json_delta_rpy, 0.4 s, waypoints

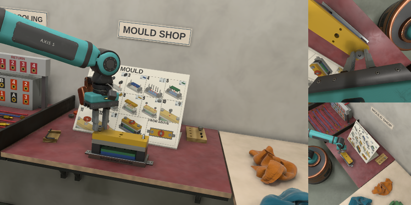R 543 -253 108, 0 0 -100, -95 31 0, 27. Base. Camera -194 -816 444, 87 43 -24, 47 -88 11

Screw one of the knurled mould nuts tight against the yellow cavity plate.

{"arm": {"position": {"x": -0.1, "y": 0.0, "z": -0.3}, "rotation": {"roll": -0.1, "pitch": 0.1, "yaw": -63.5}, "grip": 0.00}, "base": {"forward": 0.0, "left": 0.1, "turn_left": 0.0}}
